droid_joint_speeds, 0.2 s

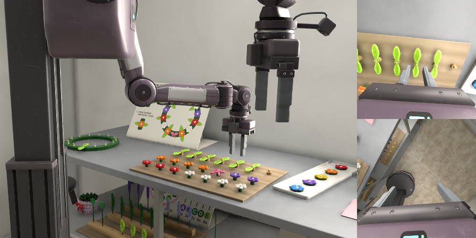R joints -30 120 23 122 -67 16 139, 393 -328 331, 0 0 -100, 0 -100 0, 110. L joints 11 2 11 79 13 -90 23, 497 327 68, 0 0 -100, 74 -67 0, 32. Torso joints 850. Base. Camera 176 -974 434, 8 98 -18, 100 -8 1

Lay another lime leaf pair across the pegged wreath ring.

[0.00, 0.00, 0.00, 0.00, 0.00, 0.00, 0.00, 0.00, 0.00, -0.01, 0.01, -0.04, 0.00, 0.04, 0.00, 0.71, 0.000, 0.000, 0.000, 0.00]
